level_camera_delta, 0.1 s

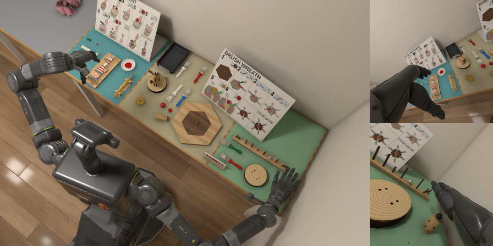R 445 1393 240, 29 88 37, 55 -47 69, 30, tips 55 104 75, 27 143 97, 5 153 102, -18 145 97, -40 123 85. L -408 1047 667, 0 100 0, -37 0 -93, 96, tips 15 12 123, 21 -106 124, 4 -106 125, -13 -107 122, -28 -104 102. Base. Camera 1419, 0 93 38, 100 0 0

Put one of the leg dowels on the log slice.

R498466501499500501499i500500500m500500500r500499501l500500500 L500500500 B500500500
